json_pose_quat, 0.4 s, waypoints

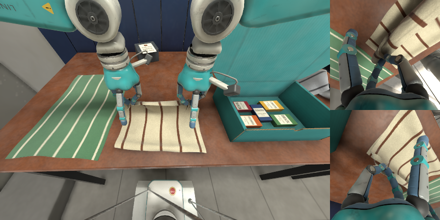R 382 -75 97, 1 0 -100, 3 100 0, 0, tips 0 -6 124, 83 0 119, 0 7 124, -75 0 122. L 385 110 95, -1 0 -100, -3 -100 0, 0, tips 0 5 123, 76 0 122, 0 -7 123, -75 0 122. Base. Head 0 52. Camera 151 0 352, 61 0 -79, 0 -100 0
{"right": {"position": [0.382, -0.075, 0.097], "rotation": [0.006, 0.015, 1.000, 0.000], "gripper": 0.000, "thumb": [0.000, -0.006, 0.124], "index": [0.083, 0.000, 0.119], "middle": [0.000, 0.007, 0.124], "ring": [-0.075, 0.000, 0.122]}, "left": {"position": [0.385, 0.110, 0.095], "rotation": [0.002, -1.000, 0.014, 0.003], "gripper": 0.000, "thumb": [0.000, 0.005, 0.123], "index": [0.076, 0.000, 0.122], "middle": [0.000, -0.007, 0.123], "ring": [-0.075, 0.000, 0.122]}, "base": [0.000, 0.000, 0.000], "head": [0.001, 0.908]}

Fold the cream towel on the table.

{"right": {"position": [0.348, -0.074, 0.141], "rotation": [0.005, 0.015, 1.000, -0.001], "thumb": [0.000, 0.013, 0.112], "index": [0.084, 0.000, 0.118], "middle": [0.000, -0.018, 0.106]}, "left": {"position": [0.353, 0.110, 0.139], "rotation": [0.002, -1.000, 0.013, 0.004], "thumb": [0.000, -0.011, 0.113], "middle": [0.000, 0.017, 0.107], "ring": [-0.076, 0.000, 0.121]}}
